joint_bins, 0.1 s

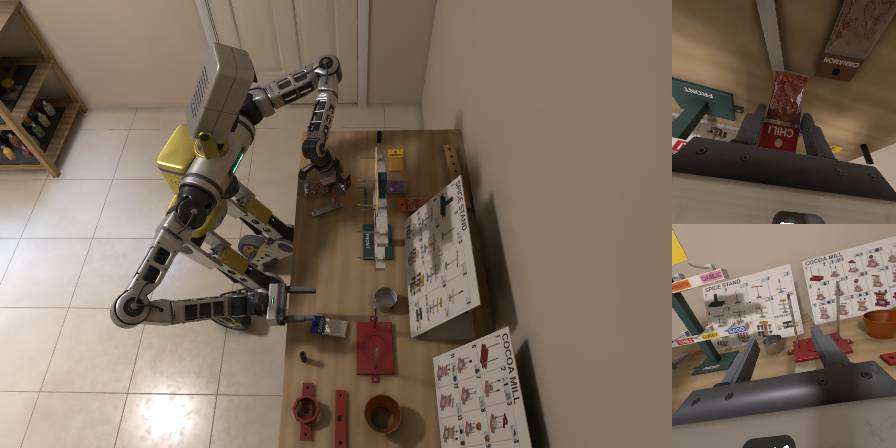R joints 46 95 -83 128 -72 -37 -33, 448 -319 150, 96 29 0, 29 -96 0, 72. L joints 107 41 -111 130 71 -81 111, 392 149 90, 37 11 -92, -34 94 -3, 49. Torso joints 282. Base. Camera 720 -801 1402, -19 51 -84, 95 30 -4

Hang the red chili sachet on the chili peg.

128 128 128 128 128 128 128 168 127 109 127 123 118 119 142 110 128 128 128 128
